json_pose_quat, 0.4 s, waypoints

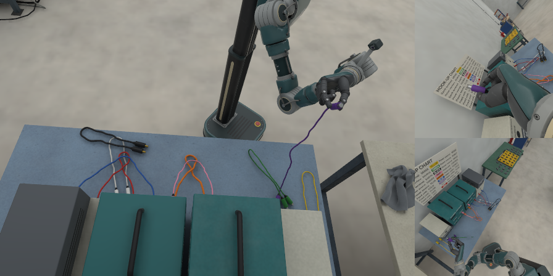R 421 -476 544, 46 -89 4, -89 -46 -1, 4, tips 16 33 124, 16 60 125, 7 45 63, -10 44 56, -22 42 51. Base. Camera 379 -1053 1108, -24 43 -87, 79 61 8
{"arm": {"position": [0.421, -0.476, 0.544], "rotation": [0.374, 0.588, -0.364, 0.618], "gripper": 0.004, "thumb": [0.016, 0.033, 0.124], "index": [0.016, 0.060, 0.125], "middle": [0.007, 0.045, 0.063], "ring": [-0.010, 0.044, 0.056], "little": [-0.022, 0.042, 0.051]}, "base": [0.000, 0.000, 0.000]}

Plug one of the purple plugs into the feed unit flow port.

{"arm": {"position": [0.423, -0.472, 0.635], "rotation": [0.361, 0.554, -0.294, 0.690], "gripper": 0.000, "thumb": [0.020, 0.061, 0.112], "index": [0.022, 0.031, 0.112], "ring": [-0.010, 0.044, 0.055]}}
